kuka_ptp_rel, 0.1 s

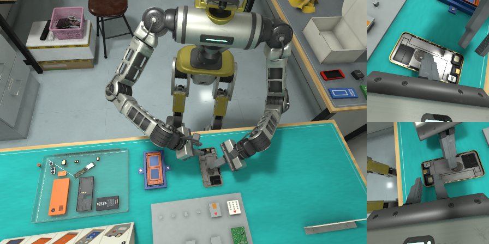R joints 44 29 -49 97 -93 79 -53, 418 -19 55, -14 68 -72, 98 20 0, 27. L joints 23 20 -27 102 -125 74 -34, 472 41 17, 28 -66 -69, -92 -38 0, 0. Torso joints 369. Base. Camera 738 -104 840, -48 2 -88, -7 100 6

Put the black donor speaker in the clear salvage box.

R: PTP_REL {A1 -0.47, A2 -0.67, A3 -0.64, A4 -0.39, A5 -0.81, A6 -0.79, A7 -0.08}
L: GRIP(0.5)
